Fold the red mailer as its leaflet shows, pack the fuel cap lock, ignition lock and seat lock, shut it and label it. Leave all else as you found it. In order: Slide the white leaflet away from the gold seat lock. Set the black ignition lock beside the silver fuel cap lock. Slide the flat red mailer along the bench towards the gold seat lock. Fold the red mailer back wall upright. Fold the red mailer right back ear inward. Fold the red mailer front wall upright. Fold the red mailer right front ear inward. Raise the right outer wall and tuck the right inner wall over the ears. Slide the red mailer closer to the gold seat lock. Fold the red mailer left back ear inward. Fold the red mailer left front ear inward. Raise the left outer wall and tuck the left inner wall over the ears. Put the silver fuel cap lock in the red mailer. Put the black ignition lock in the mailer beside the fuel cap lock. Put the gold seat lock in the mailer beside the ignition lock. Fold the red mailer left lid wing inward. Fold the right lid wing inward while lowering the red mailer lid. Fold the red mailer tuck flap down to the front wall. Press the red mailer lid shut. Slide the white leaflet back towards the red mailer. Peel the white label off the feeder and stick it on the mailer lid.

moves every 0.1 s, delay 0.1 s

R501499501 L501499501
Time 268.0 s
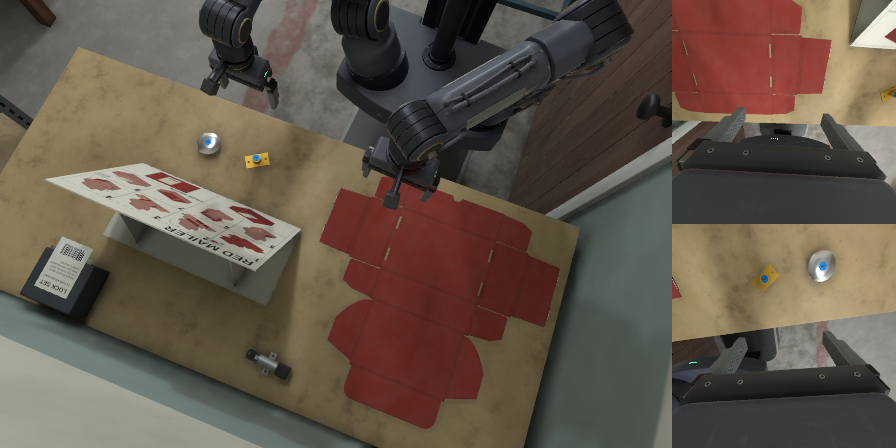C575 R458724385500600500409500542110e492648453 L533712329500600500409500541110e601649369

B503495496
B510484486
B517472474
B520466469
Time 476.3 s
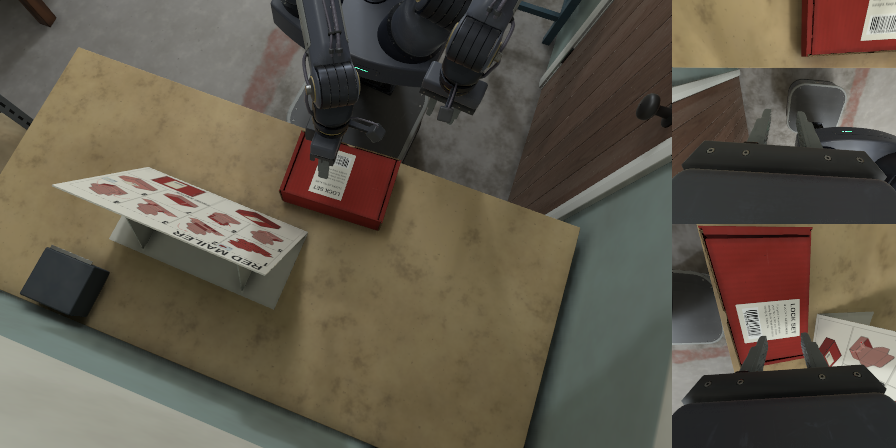C575 R499725347494598480472479406055e488648431 L559718369500600500410500544036e594633435

R492473542500500500500
R492474540
R494480532
R496486522
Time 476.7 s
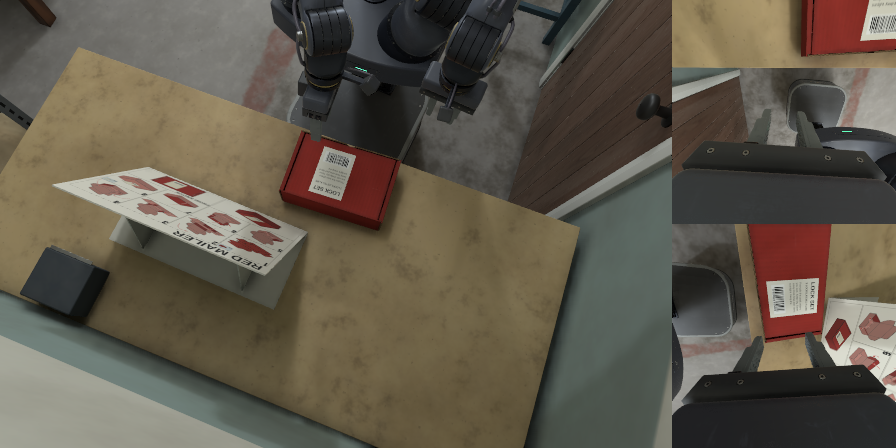C575 R496714364494598480472479406060e483637447 L559718369500600500410500544036e594633434

R498493511
hold
R500500502
hold
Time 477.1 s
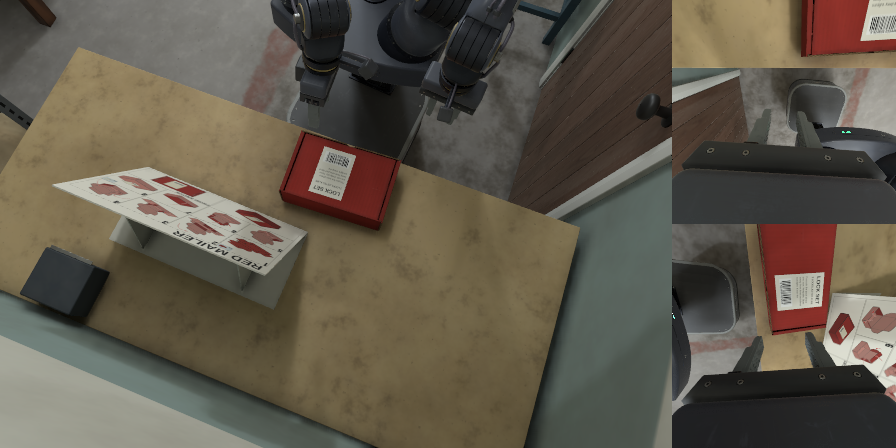C575 R496711367494598480472479406060e480634453 L559718369500600500410500544036e594633434

hold
hold
hold
hold
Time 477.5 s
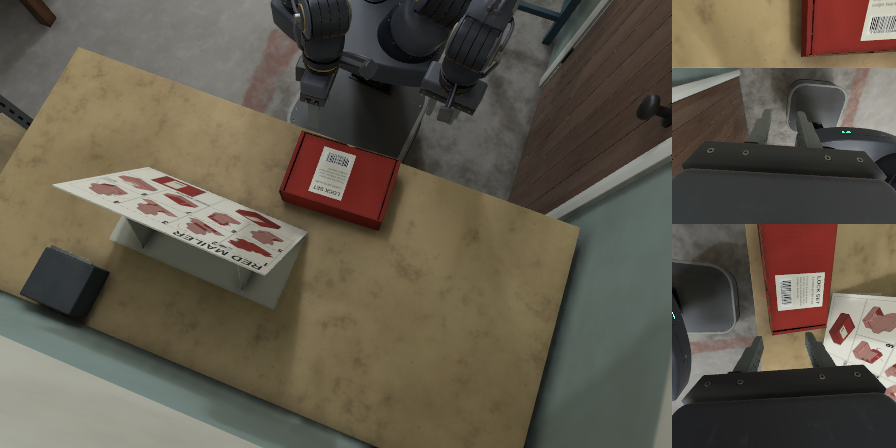C575 R496712368494598480472479406060e481634453 L559718369500600500410500544036e594633434

hold
hold
hold
hold
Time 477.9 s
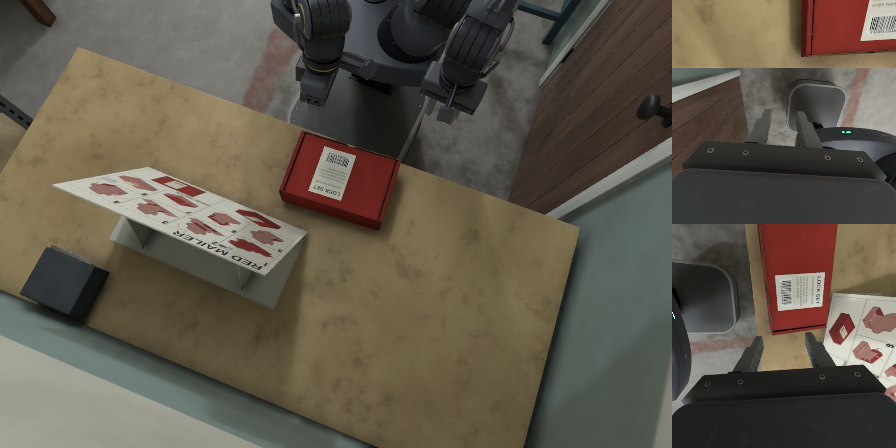C575 R496712367494598480472479406060e481634453 L559718369500600500410500544036e594633434

done
